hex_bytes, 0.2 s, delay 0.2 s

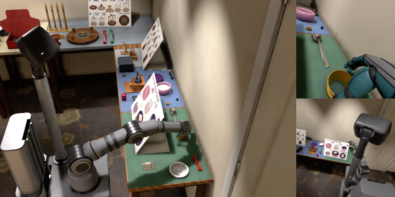R 200 1233 1253, -27 93 26, 70 0 72, 73, tips 12 -4 105, 20 82 105, 5 82 106. Base. Camera 1275, 0 62 79, 100 0 0

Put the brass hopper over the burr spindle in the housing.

7FD8008078008008001FA7FF80C8008017CB8028007E4800800800800
